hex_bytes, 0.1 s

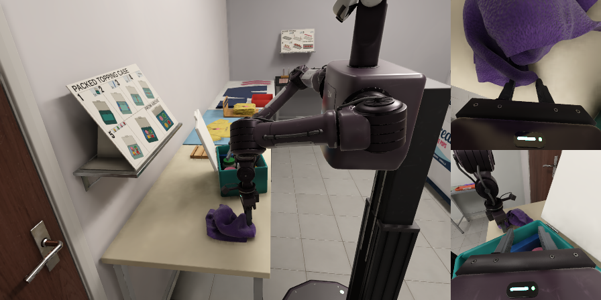R 11 567 1098, -38 31 -87, -92 0 40, 52. L 53 719 864, 1 100 -9, -11 9 99, 43. Base. Camera 736, -2 43 90, 100 5 0

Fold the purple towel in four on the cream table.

80080080080080080087E7FA8017FF7F38047FFFA3800800800
